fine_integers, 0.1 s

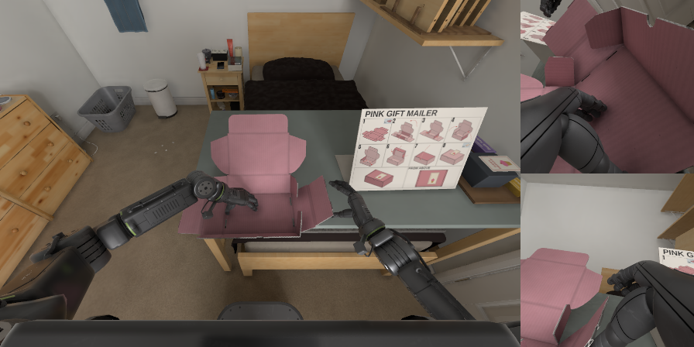R 423 -213 927, 56 60 -57, 78 -14 61, 81, tips 11 -10 103, 18 89 104, 3 90 105, -10 90 102, -24 88 86. L 446 66 813, 1 -3 -100, -17 98 -3, 81, tips 13 10 102, 18 -89 104, 3 -90 105, -11 -91 102, -23 -88 86. Base. Head 0 52. Camera 124 -1 1436, 62 0 -79, 0 -100 0
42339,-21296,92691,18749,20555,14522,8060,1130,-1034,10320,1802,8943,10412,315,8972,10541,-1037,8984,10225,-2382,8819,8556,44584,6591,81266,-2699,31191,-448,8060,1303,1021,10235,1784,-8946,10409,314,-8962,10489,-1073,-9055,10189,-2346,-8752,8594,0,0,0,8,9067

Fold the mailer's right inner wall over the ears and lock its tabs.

42739,-19424,93374,21548,20144,13376,8060,1234,-931,10388,1723,8997,10445,322,8921,10525,-1033,8982,10228,-2384,8832,8553,44403,6754,80236,-2742,31306,-178,7220,1592,594,10330,1788,-8951,10439,363,-8099,10755,-1078,-9037,10194,-2344,-8759,8612,-4,-13,0,8,9067
